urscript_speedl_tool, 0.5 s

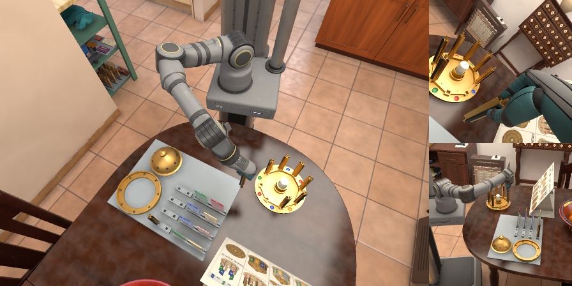R 78 692 276, 0 100 0, 89 0 -46, 3, tips 13 27 105, 13 48 106, 5 38 54. Base. Camera 918, -2 87 49, 100 2 0

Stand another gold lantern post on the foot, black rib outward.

speedl(in_tool([0.096, 0.089, 0.079, 0.01, 0.01, -0.54]), a=5)
rq_move(255)
set_thumb([0.000, 0.000, 0.000])
set_index([0.000, 0.000, 0.000])
set_middle([0.000, 0.000, 0.000])
set_base([0.000, 0.000, 0.000])
